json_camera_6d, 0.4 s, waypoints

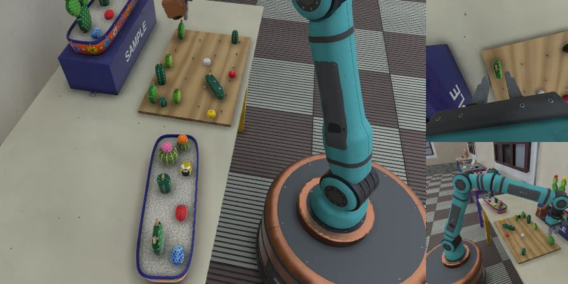R -122 -464 1293, 0 63 78, 98 15 -12, 34. Camera 1583, 0 -62 -78
{"arm": {"position": [-0.122, -0.464, 1.293], "rotation": [0.195, -0.764, 0.614, 0.981, 0.154, -0.121], "gripper": 0.034}}

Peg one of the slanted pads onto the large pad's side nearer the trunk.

{"arm": {"position": [-0.121, -0.422, 1.340], "rotation": [0.195, -0.763, 0.617, 0.981, 0.152, -0.123], "gripper": 0.034}}
